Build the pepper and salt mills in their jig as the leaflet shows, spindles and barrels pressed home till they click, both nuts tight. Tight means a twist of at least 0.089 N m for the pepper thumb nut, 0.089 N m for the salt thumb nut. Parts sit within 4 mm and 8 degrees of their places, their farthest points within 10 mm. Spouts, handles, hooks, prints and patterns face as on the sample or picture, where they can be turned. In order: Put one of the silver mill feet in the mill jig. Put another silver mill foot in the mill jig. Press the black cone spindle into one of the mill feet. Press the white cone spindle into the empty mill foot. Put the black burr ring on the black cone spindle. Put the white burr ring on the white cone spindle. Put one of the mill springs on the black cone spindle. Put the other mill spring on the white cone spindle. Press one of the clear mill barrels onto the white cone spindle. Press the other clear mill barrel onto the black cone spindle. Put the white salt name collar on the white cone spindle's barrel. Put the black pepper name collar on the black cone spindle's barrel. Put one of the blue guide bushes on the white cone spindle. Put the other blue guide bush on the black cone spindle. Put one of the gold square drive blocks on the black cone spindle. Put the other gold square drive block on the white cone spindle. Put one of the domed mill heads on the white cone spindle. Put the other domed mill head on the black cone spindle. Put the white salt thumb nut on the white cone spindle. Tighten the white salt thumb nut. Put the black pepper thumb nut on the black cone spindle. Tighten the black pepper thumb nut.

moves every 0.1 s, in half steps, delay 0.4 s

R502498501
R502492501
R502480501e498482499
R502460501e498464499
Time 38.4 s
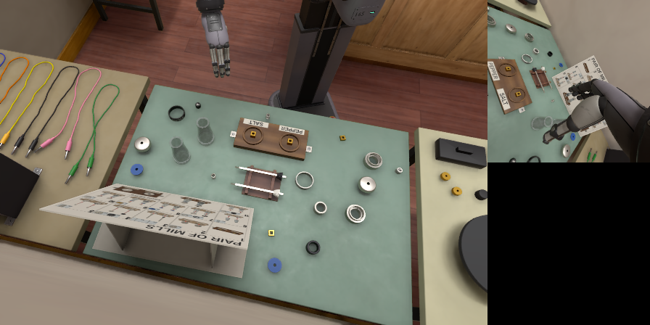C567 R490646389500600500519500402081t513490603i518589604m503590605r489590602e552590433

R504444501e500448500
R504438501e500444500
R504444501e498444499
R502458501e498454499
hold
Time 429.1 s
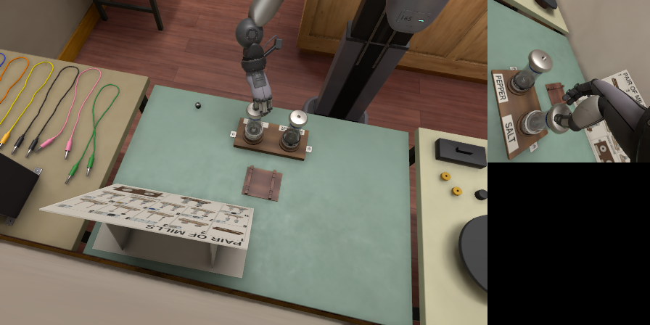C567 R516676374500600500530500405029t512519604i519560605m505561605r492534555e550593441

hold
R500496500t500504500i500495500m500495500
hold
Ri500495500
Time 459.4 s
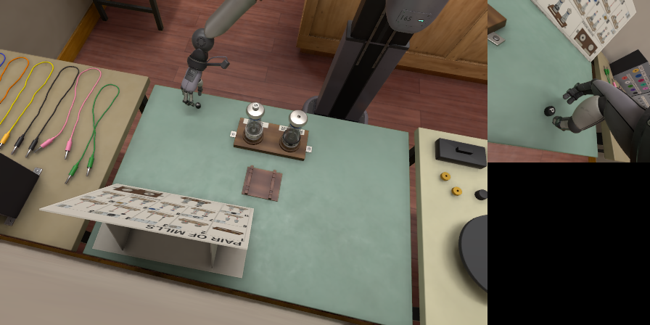C567 R462714407500600500446500416036t512515604i520564605m505564605r492534555e531631453

hold
hold
hold
hold
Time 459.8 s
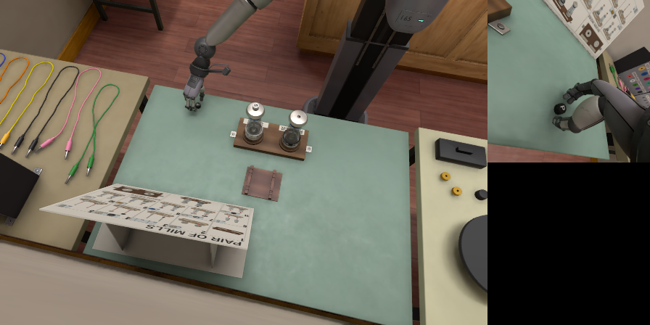C567 R463722407500600500446500416036t512515604i520564605m505564605r492534555e531636452

Rt501504500i500495500m500496500
Rt501505500m500495500
Ri500495500m500495500
Rt500504500i500494500m500495500
Rt500503500i500494500m500495500
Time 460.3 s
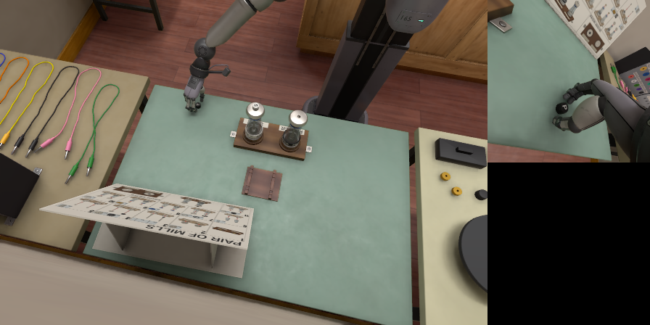C567 R463722407500600500447500415036t512515604i520564605m505564605r492534555e531638451

Rt500503500i500494500m500495500
Rt500503500i500494500m500495500
Rt500503500i500494500m500495500
Rt500504500i500494500m500495500
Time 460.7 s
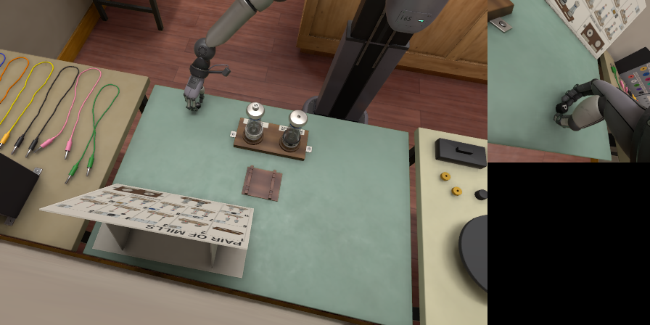C567 R463722407500600500447500415024t513521604i520556606m505557605r492534555e531638451

Rt500499500i500499499m500495500
Rt500501500i500498499m500499500
Rt500506499i499495499m500498499r500500499
Rt501512497i499494498m500497498r500500497
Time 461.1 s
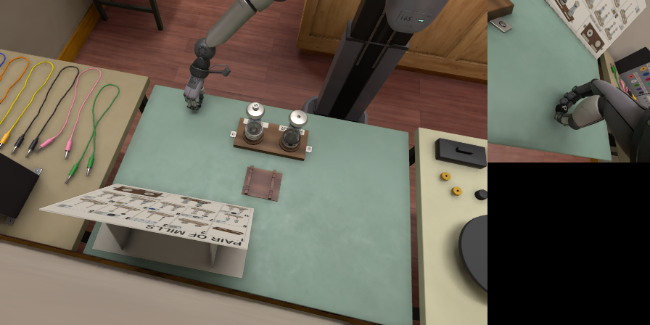C567 R463722407500600500447500415015t513523604i520550606m505551605r492534555e531638451

Ri499494498
Rt501512497i499494498m500496498
Rm499495498r500500498
Ri499493498r500500498
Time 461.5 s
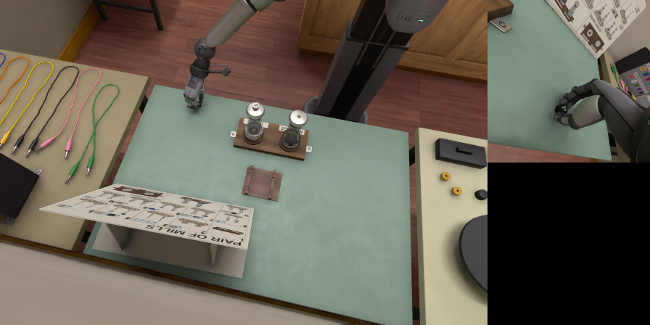C567 R463722407500600500447500415014t513522605i520549606m505549606r492534555e531638451

Rr500500498
Rm500495498r500500498
Rt501512497i498493498r500500498
Rr500500498
Rr500498500
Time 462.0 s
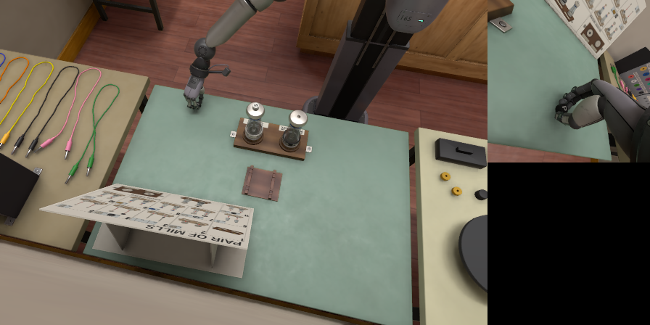C567 R463722407500600500447500415012t513524604i521548606m505549605r492534551e531638451

hold
hold
Rr500499501
Rr500499501
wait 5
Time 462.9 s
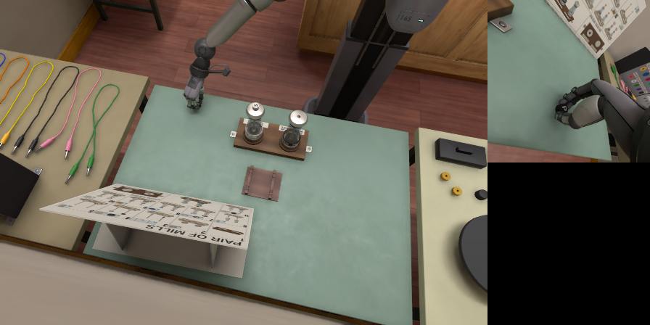C567 R463722407500600500447500415012t513524604i520548606m505549605r492531551e531638451

R504472499
R509444497500498500500e500448506
R525420493500492500500e503416511
R542410492500486500500e509400517
R543424496502486501500e510414516
R530450499500490500500
hold
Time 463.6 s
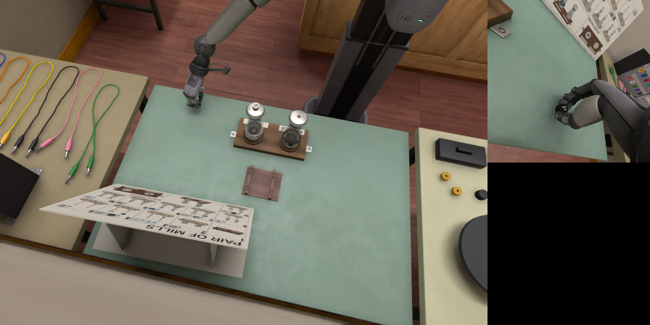C567 R463718407500600500447500415012t513524604i520548606m505549605r492531551e531635452

R506490500500498500500
hold
hold
hold
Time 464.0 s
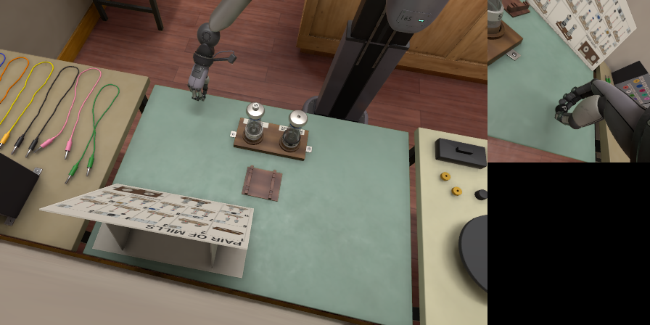C567 R469707406500600500453500412012t513524604i520548606m505549605r492531551e532621454

R534464492500488500500
R564432482500474500500
R594404474500464500500
R606396474500458500500
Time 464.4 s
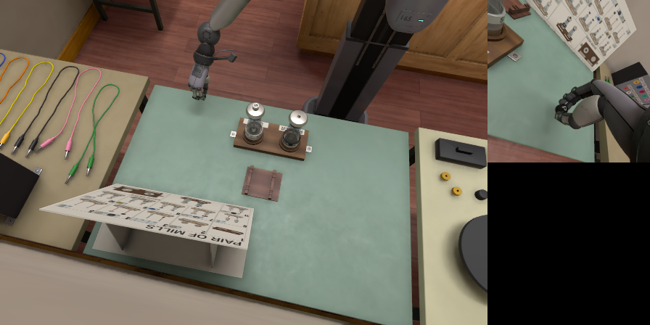C567 R469707406500600500454500411012t513524604i520548606m505549605r492531551e532620455

R611400471500456500500
R610404467500452500500e549414504
R613410459500452500500e553418489
R616414454501450498500e561422472
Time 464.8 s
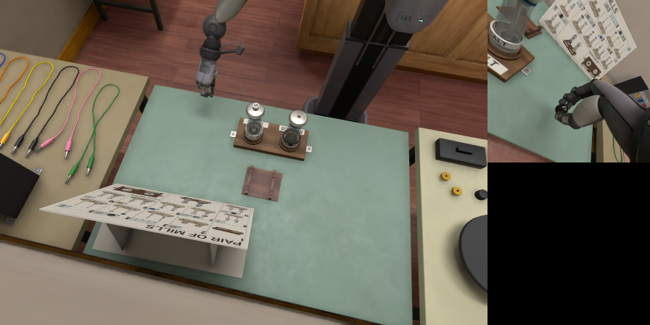C567 R478697403500600500466500406012t513524604i520548606m505549605r492531551e535611457

R621420447501450498500e559432472
R622426441501450498500
R622436435500452500500
R622448430500454500500
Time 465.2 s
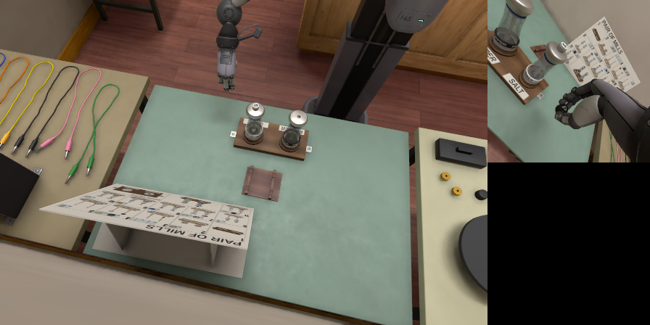C567 R496682397499600500491500400012t513524604i520548606m505549605r492531551e542597459

R622462422500456500500
R621478418501458498500
R618498415501464498500
R609512418501468498500e517506443
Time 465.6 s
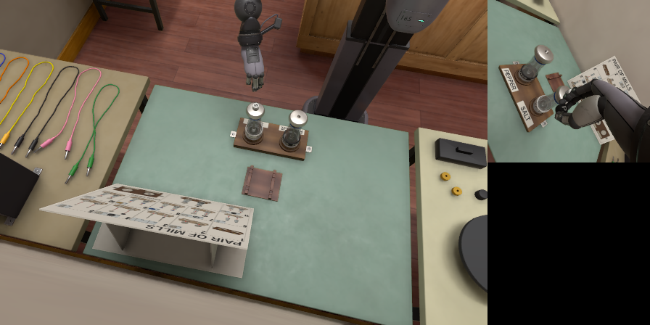C567 R515670388499600500518500402012t513524604i520548606m505549605r492531551e551586454

R587520432500478500500e514508448
R565520451e510508459
R538514472e505506476
R521506487498498499500
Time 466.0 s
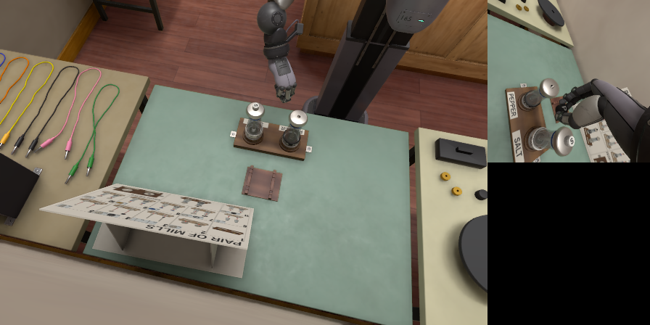C567 R534667375500600500539501408012t513524604i520548606m505549605r492531551e556583448

hold
hold
R502498501
hold
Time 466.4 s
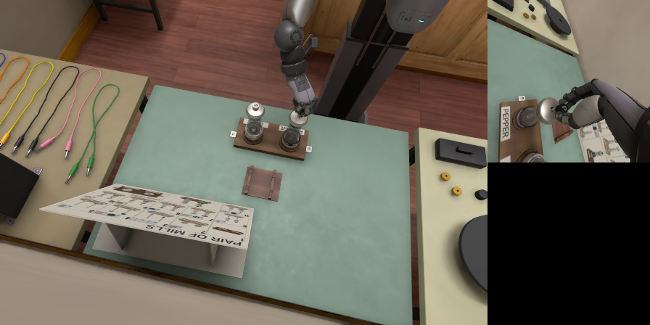C567 R544670367500600501546501411012t513524604i520548606m505549605r492531551e558585441

R502502501
R502510499
R503516497
R503516497
R502516499
R502518501
